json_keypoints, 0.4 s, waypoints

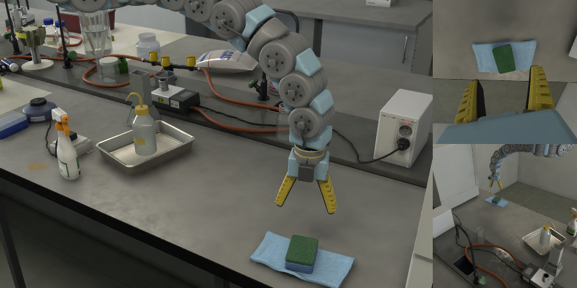R 613 -311 1064, 0 0 -100, 85 -53 0, 86. Base. Camera 199 -1145 1727, 22 85 -48, 96 -26 -3
{"arm": {"points": [612.9, -310.2, 1184.3, 567.6, -282.5, 1064.3, 657.7, -338.7, 1064.3]}, "base": [0.0, 0.0, 0.000]}

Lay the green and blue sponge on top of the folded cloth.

{"done": true}
